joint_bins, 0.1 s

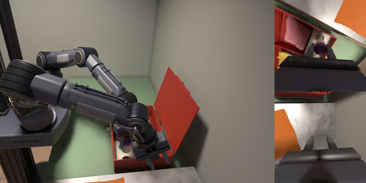R joints 58 33 42 77 -36 49 -105, 547 -505 264, 42 0 -91, 91 0 42, 44. L joints -48 85 1 39 -14 67 -15, 465 -285 140, 3 -8 -100, -94 -35 0, 39. Torso joints 577. Base. Camera 356 -936 815, 18 84 -51, 98 -17 7

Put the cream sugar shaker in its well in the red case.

128 128 128 128 128 128 128 102 128 132 128 124 128 128 128 84 128 128 128 128
